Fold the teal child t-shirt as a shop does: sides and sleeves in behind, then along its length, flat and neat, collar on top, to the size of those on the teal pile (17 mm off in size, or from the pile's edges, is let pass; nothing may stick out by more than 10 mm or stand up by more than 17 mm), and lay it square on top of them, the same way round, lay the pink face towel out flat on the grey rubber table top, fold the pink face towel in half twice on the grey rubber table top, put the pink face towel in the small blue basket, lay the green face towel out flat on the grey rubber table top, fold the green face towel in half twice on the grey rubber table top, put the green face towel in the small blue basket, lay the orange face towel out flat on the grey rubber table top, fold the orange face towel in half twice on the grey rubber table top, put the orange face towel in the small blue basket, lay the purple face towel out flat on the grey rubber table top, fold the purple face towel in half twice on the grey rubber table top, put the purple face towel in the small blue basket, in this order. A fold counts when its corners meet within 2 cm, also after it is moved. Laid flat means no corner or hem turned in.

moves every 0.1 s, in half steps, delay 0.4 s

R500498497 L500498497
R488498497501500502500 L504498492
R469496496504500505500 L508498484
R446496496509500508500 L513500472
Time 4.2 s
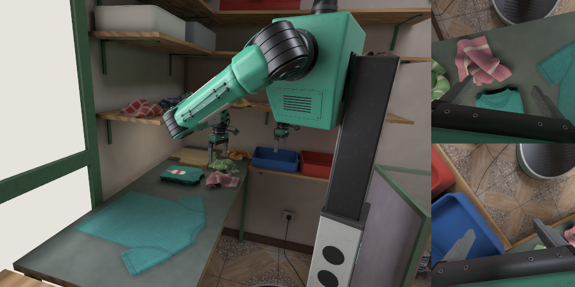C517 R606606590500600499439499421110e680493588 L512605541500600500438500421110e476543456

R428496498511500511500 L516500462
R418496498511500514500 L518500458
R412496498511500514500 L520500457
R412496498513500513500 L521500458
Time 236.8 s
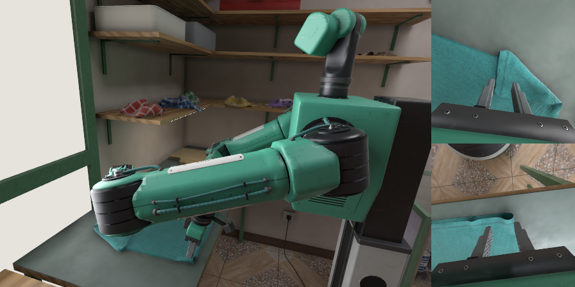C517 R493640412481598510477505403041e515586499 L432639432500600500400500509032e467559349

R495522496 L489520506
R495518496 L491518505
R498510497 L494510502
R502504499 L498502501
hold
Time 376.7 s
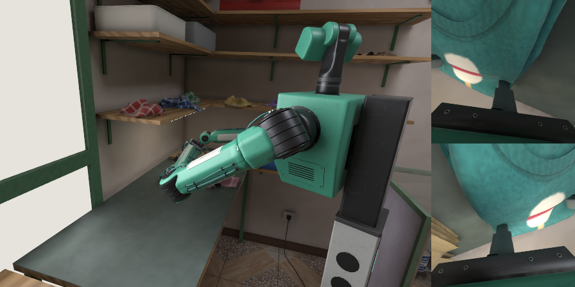C517 R461634583438579496476476406000e587578577 L454632551448578533476524406000e477594440

R494500499
hold
L499500498
hold
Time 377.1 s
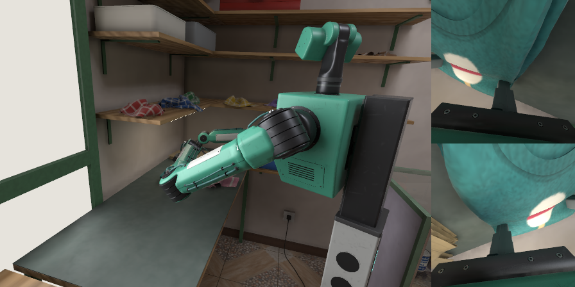C517 R459634583438579496476476406000e585577576 L452632552448579533476524406000e477594440

hold
R500488497 L499486498
R500476497498498501500 L499474498
R500478497 L500478500
hold
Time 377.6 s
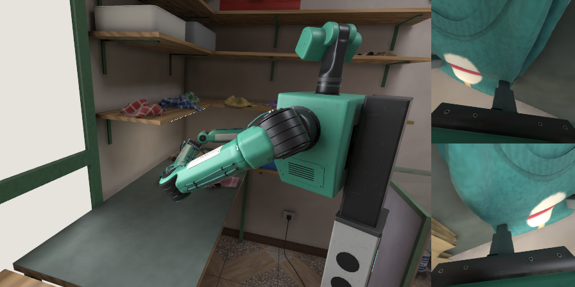C517 R458634584438579496476476406000e584577576 L451632552448578533476524406000e477594440

hold
hold
hold
R502498499
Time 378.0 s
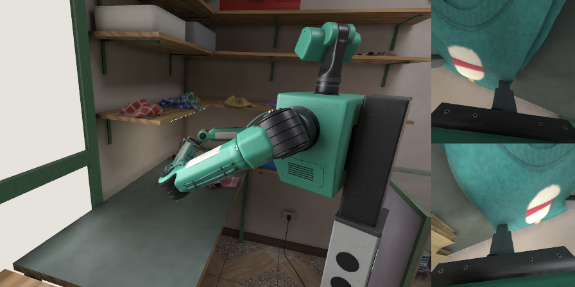C517 R458631583438578495477475406000e585576576 L451629552448579533476524406000e476593440

R502490499 L503492498
R504478499 L502482496
R508464501 L504472495
R514456502503500500500 L509464493
R526458500503500498500 L520464490499500498500
R539466495499498493500 L533470487498500494500
